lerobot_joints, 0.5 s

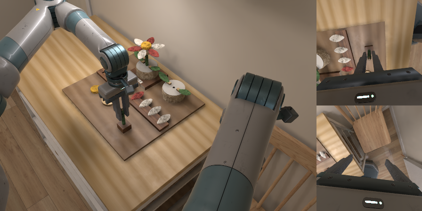R joints 109 5 -94 63 -73 96 -121, 681 29 277, 0 0 -100, 0 -100 0, 128. L joints 105 77 -107 133 90 -86 2, 418 393 93, 0 0 -100, -81 -59 0, 21. Torso joints 621. Base. Camera 495 -268 862, 6 67 -74, 100 -8 0
{"right_j1.pos": 108.6, "right_j2.pos": 4.7, "right_j3.pos": -93.6, "right_j4.pos": 63.3, "right_j5.pos": -72.6, "right_j6.pos": 96.5, "right_j7.pos": -121.0, "right_grip.pos": 100, "left_j1.pos": 104.6, "left_j2.pos": 76.7, "left_j3.pos": -107.1, "left_j4.pos": 132.7, "left_j5.pos": 90.4, "left_j6.pos": -85.6, "left_j7.pos": 1.7, "left_grip.pos": 16, "t1.pos": 620.7, "forward.pos": 0.0, "left.pos": 0.0, "turn_left.pos": 0.0}

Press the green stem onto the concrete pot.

{"right_j1.pos": 108.6, "right_j2.pos": 4.7, "right_j3.pos": -93.6, "right_j4.pos": 63.3, "right_j5.pos": -72.6, "right_j6.pos": 96.5, "right_j7.pos": -121.0, "right_grip.pos": 100, "left_j1.pos": 106.6, "left_j2.pos": 76.7, "left_j3.pos": -105.2, "left_j4.pos": 132.7, "left_j5.pos": 93.3, "left_j6.pos": -88.1, "left_j7.pos": 1.6, "left_grip.pos": 0, "t1.pos": 620.8, "forward.pos": -0.1, "left.pos": -0.1, "turn_left.pos": 0.0}
